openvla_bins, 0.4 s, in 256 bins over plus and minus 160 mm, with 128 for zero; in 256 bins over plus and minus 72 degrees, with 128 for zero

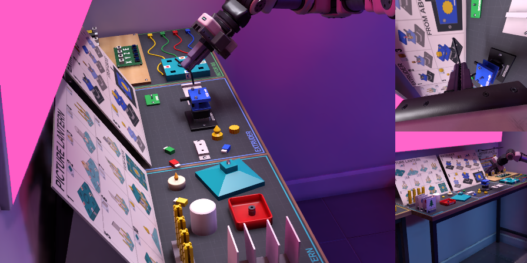R -24 -162 1608, -68 73 4, 59 52 61, 3. Camera 763, -7 -87 -48

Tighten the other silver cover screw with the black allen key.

116 129 122 133 96 102 1
